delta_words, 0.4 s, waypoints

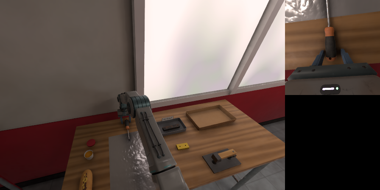R -136 752 692, 3 99 -10, -97 1 -23, 55. Base. Camera 769, 0 57 82, 100 0 0

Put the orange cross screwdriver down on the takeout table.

R up 40 tipaway 0 B500500500
